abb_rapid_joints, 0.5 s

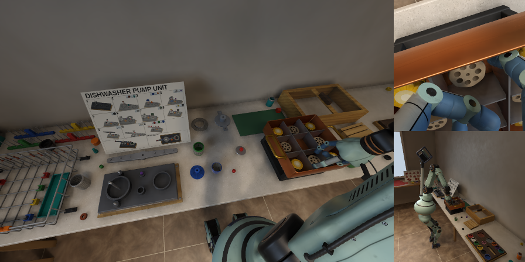R joints 65 14 123 25 48 -129, 191 -315 140, 14 16 -98, 69 69 21, 58, tips 0 28 101, 35 20 152, -36 21 152. Torso joints 275. Base. Head -10 55. Camera 44 197 674, 57 -10 -82, -17 -98 0
MoveAbsJ [65.0,13.7,122.9,25.3,47.8,-128.7], vmax, fine, tool0;
g_MoveTo 57.7;
Set_thumb [0.0,28.3,101.5];
Set_index [35.2,20.4,151.6];
Set_middle [-35.9,20.9,152.0];
Set_torso [274.8];
Set_base [0.0,0.0,0.0];
Set_head [-10.0,54.9];

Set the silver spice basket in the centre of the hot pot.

MoveAbsJ [59.6,4.5,122.4,22.6,55.1,-120.1], vmax, fine, tool0;
g_MoveTo 60.7;
Set_thumb [0.0,28.3,102.5];
Set_index [39.0,22.2,150.0];
Set_middle [-36.4,20.8,152.0];
Set_head [-9.9,55.0];
